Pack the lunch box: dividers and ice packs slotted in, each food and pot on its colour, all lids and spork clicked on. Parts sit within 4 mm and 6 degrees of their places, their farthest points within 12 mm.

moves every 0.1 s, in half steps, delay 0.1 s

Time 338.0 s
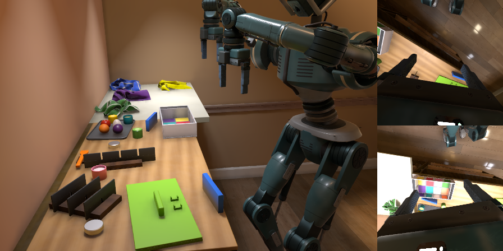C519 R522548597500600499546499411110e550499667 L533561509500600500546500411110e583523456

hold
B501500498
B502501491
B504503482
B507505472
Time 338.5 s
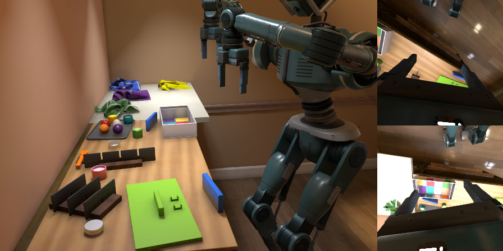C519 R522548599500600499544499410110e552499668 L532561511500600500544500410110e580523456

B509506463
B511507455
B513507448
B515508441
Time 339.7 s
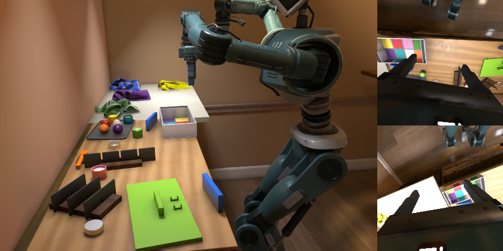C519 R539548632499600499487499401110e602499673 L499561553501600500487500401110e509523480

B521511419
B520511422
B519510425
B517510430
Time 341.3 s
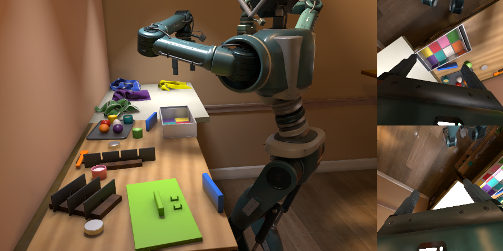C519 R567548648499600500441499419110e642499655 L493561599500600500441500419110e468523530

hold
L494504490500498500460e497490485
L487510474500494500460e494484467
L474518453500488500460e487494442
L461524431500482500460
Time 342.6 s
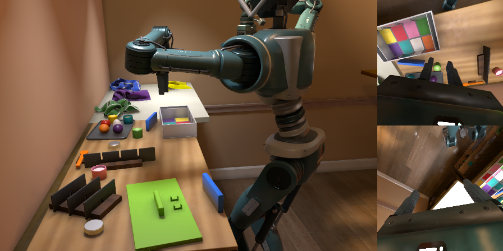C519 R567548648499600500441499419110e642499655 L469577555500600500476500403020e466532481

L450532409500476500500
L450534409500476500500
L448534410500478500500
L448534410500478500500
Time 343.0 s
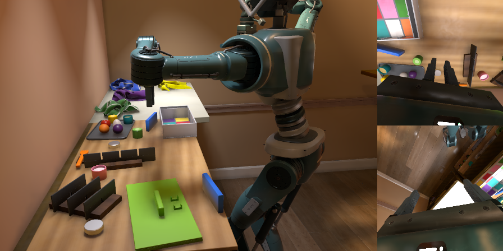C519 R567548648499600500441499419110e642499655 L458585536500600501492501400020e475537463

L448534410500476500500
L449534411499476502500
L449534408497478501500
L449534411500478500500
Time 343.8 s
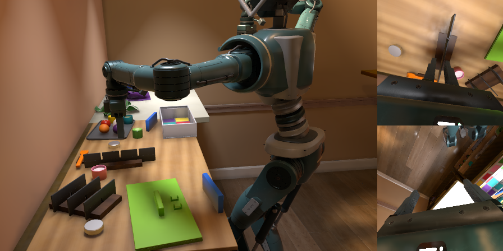C519 R567548648499600500441499419110e642499655 L439600503501600500521500402020e489541447

L498518496499498502500
hold
hold
hold
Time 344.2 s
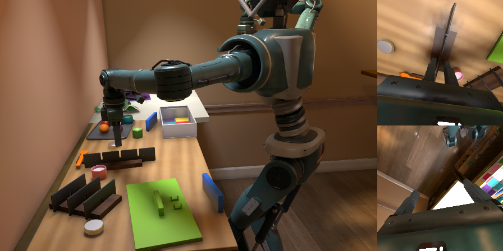C519 R567548648499600500441499419110e642499655 L439603502500600500522500402020e489541447

hold
L501510498
L503522499
L503536499498500499500
L503544499
L500540500
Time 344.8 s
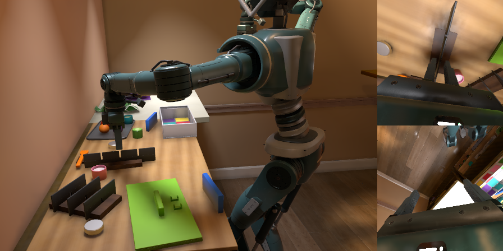C519 R567548648499600500441499419110e642499655 L439610502500600499522499402020e488541448

L500530500
L500514500
L500504500
hold
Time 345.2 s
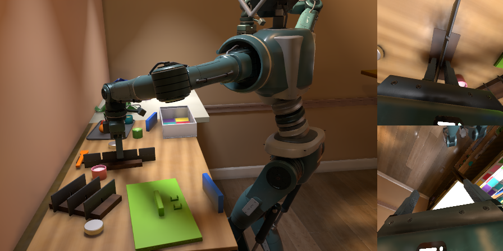C519 R567548648499600500441499419110e642499655 L439614502500600499522499402020e488542448

L500500500500500500480
hold
hold
hold
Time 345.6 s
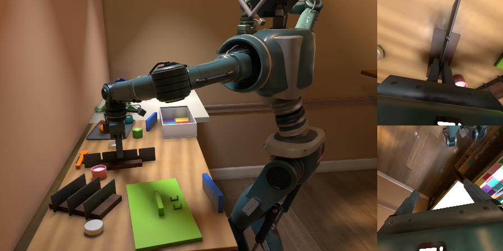C519 R567548648499600500441499419110e642499655 L439614502500600499522499402004e488542448

hold
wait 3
L500486500
L500468500
L500440500
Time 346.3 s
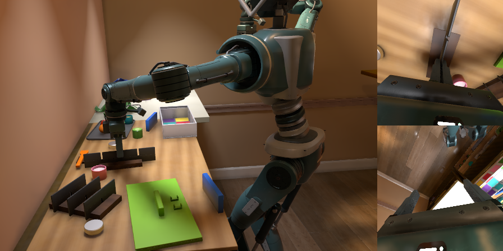C519 R567548648499600500441499419110e642499655 L439612502500600499522499402003e488541448

L502420501
L506416510500494500500
L513430526500488500500
L521458551500478500500
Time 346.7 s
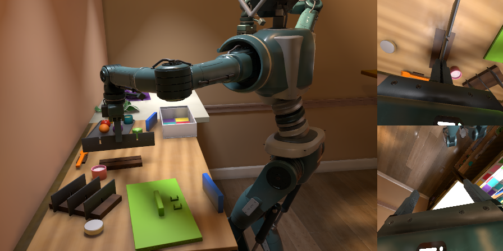C519 R567548648499600500441499419110e642499655 L440596503500600500525500403003e489540447

L530484572500468500500
L537496584500464500500
Re498500499 L540500587500462500500e459494543
L541500590501460498500
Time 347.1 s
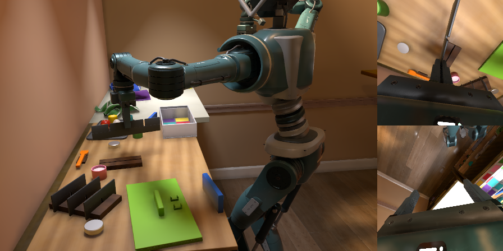C519 R567548648499600500441499419110e641499655 L447593519500600499546499411003e481540455

L541500590501460498500
L541502590500460500500
L539500589502460501500
L539500589502460501500
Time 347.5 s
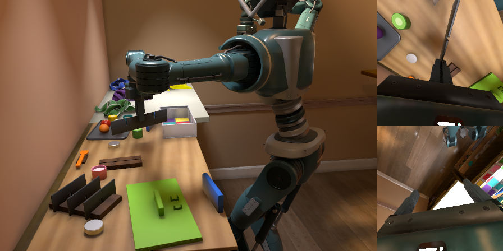C519 R567548648499600500441499419110e642499655 L455593538500600499570499428003e472539468

L539500589501460498500
L539500589501460498500e466492584
L539498589502460501500
L539498589502460501500
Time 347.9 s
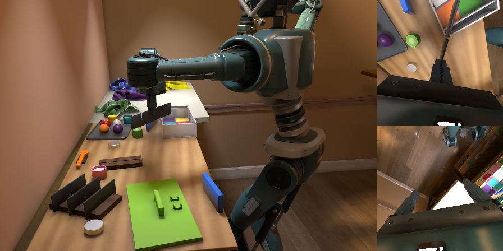C519 R567548648499600500441499419110e642499655 L464593557500600499587499451003e465538485

L541500590501460498500
L541500590501460498500
L541500590500462500500
L539500589502462501500
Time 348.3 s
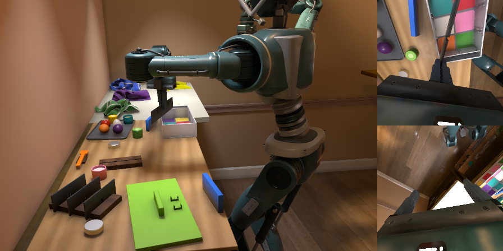C519 R567548648499600500441499419110e642499655 L474593579501600499598499482003e462538505

L539502589502460501500e506492591
L536506583500462500500
L532512573500468500500
L521520549502480501500
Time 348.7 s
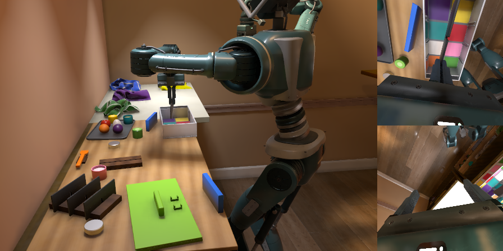C519 R567548649499600500441499419110e641500654 L481594595500600499600500507003e464538524

L510526522502490501500
L503518506
hold
hold
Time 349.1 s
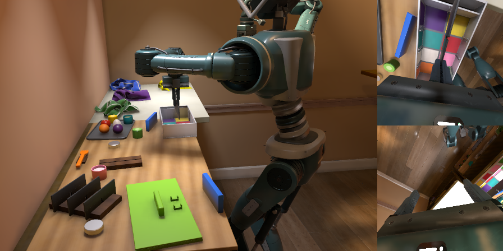C519 R567548648499600500441499419110e641500654 L483598600500600500599500514003e465540527

hold
L498508499
L498518499
L498524499
L498526499
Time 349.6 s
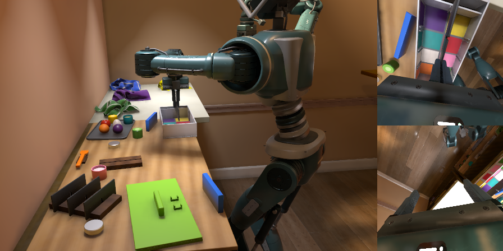C519 R567548648499600500441499419110e642500654 L483601600500600500599500513003e465541527

L500526500
L500522500
L500514500
hold
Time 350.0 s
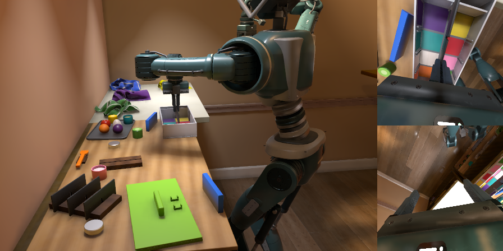C519 R567548648499600500441499419110e642500654 L483605600500600500599500513003e465543527

hold
hold
L500510500
L500520500
L500532500
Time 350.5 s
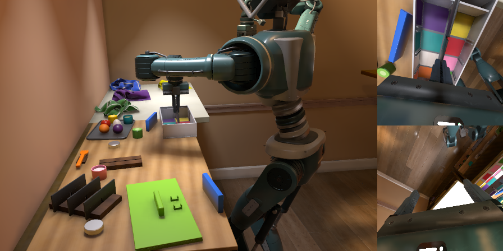C519 R567548648499600500441499419110e642500654 L483606600500600500599500513003e465544527

L500540500
L500538500
L500530500
L500518500
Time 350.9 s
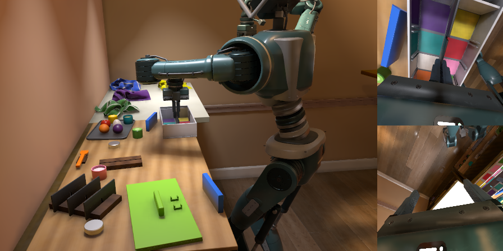C519 R567548648499600500441499419110e642500654 L483613600500600500599500513003e465548527

hold
hold
hold
L500504500498500499510
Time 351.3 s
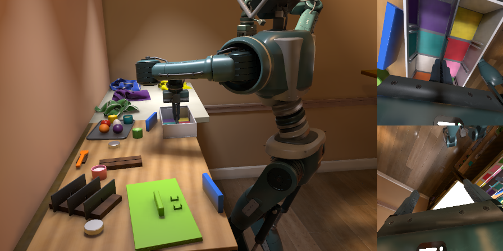C519 R567548648499600500441499419110e642500654 L483614600500600500599500513003e465548528

hold
hold
hold
L500492500
L499480502
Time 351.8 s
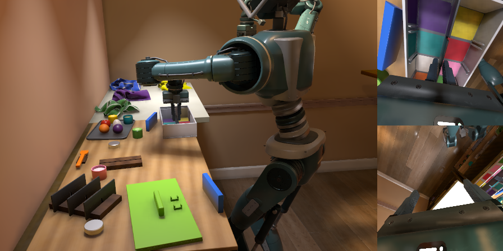C519 R567548648499600500441499419110e642500654 L483614600500600499599500513013e465548528

L500458500
L499432497
L494428483
L485442457500504500500
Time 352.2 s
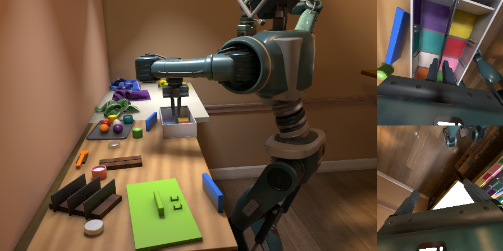C519 R567548648499600500441499419110e641500654 L482604599500600500599500513013e464542526

L475466431500506500507
L470486411500508500500
L466498398500510500500
L464500394500510500500
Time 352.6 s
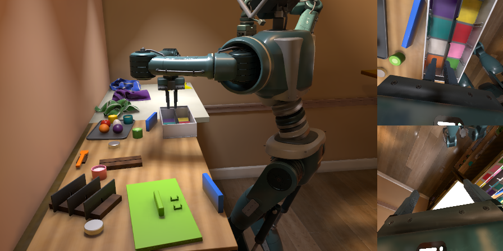C519 R567548648499600500441499419110e642500654 L477597584500600500600500509020e462540507

L466500395498508499500e510494390
L465500397498508499500
L465500397497510501500
L466502395499510502500
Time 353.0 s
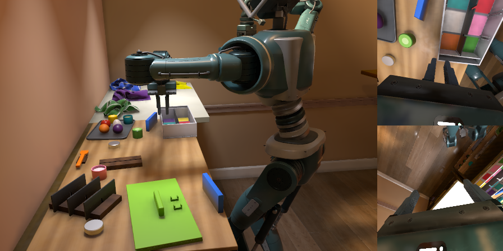C519 R567548648499600500441499419110e642500654 L469597561500600500600500502020e465540483

L466500395500510500500
L465500397498508499500
L465500397498508499500
L465500397500510500500
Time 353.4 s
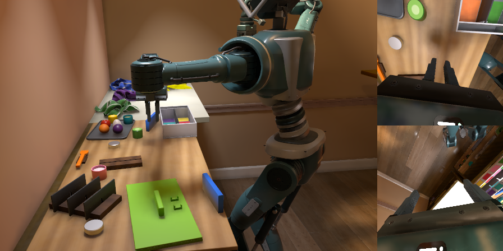C519 R567548648499600500441499419110e642500654 L462597539500600500600500495020e475541462

L465500397500510500500
L465500397499510502500
L465500397497510501500
L463500396498508499500
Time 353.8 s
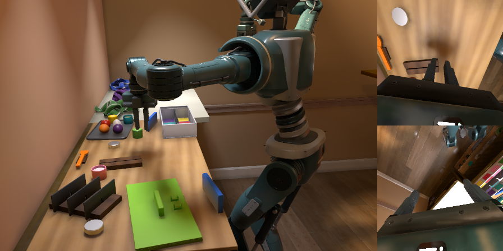C519 R567548648499600500441499419110e642500654 L454597516500600500599500488020e489541447

L463500396500508500500
L463500396500510500500e552504465
Re499502497 L465500397500510500500e544510472
L465500397498510499500
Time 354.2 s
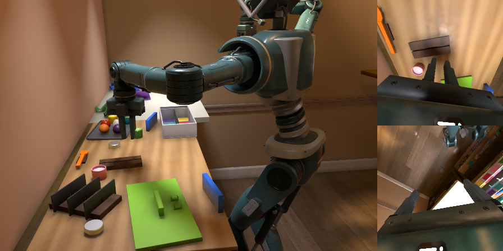C519 R567548648499600500441499419110e642500654 L446597494501600500598500481020e500542440

L465500397497510501500
L463500396499510502500
L463500396499510502500
L466500395500510500500
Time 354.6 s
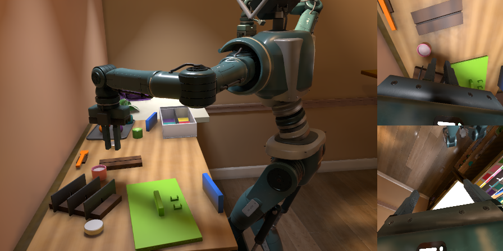C519 R567548648499600500441499419110e642500654 L438597469500600500596500473020e505542437

Re500498500 L465500397500508500500e503506499
L463500396499508502500
L464508401497510501500
L468518410498510499500
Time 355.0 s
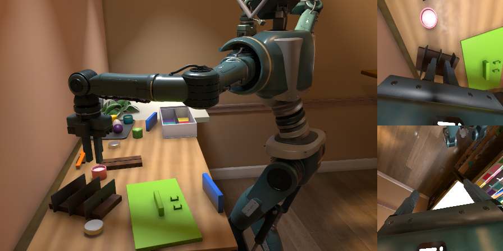C519 R567548648499600500441499419110e642500654 L430598446501600500595500467020e504542437

L477526436
L487530467499504502500
L495524488
hold
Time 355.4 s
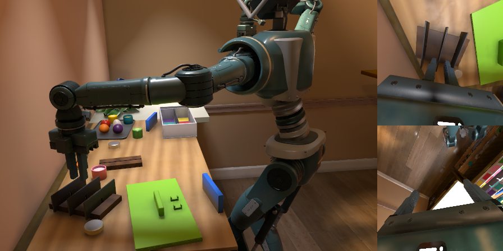C519 R567548648499600500441499419110e642500654 L427603437501600500593499464020e502542438

hold
L499500502
hold
Re501492503 L499506502e496488502
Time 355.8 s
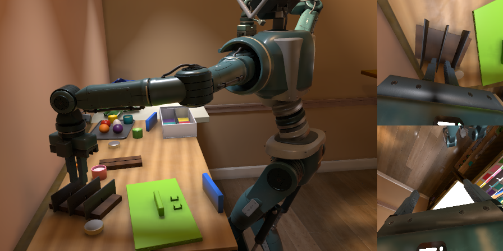C519 R567548648499600500441499419110e642500654 L427603437500600500593500464020e502542438

L499516502
L500530500
L500542500
L500542500
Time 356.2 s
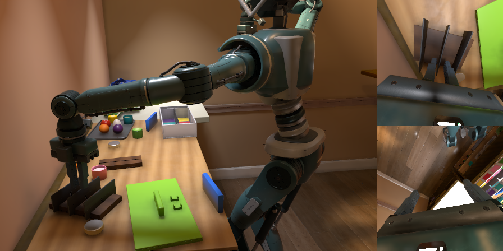C519 R567548648499600500441499419110e642499654 L427610438500600500593500464020e501541439

L500534500
L500522500
L500510500
hold
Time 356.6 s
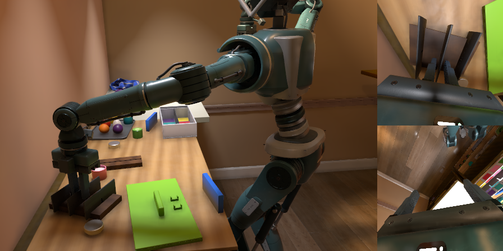C519 R567548648499600500441499419110e642499654 L427614437500600499593500464020e500541440

hold
L500500500500500500480
hold
hold
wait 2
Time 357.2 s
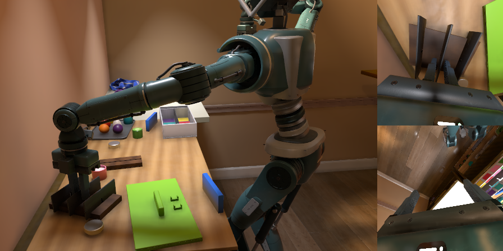C519 R567548648499600500441499419110e642499654 L427614437500600499593500464010e500541440

hold
hold
hold
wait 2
L500486500
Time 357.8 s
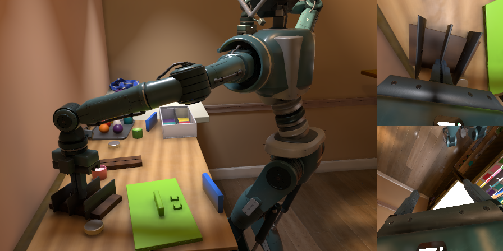C519 R567548648499600500441499419110e642499654 L427614437500600499593500464003e500541440

L500470500
L500446500
L501424503
L503418511500502500500
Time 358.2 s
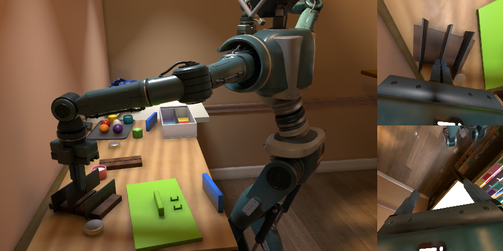C519 R567548648499600500441499419110e642499654 L427601438500600500593500464003e501540438

L508426526498504499500
L516452553498508499500e511504493
L522478579500514500500e511504493
L526494596501518498500e508502493
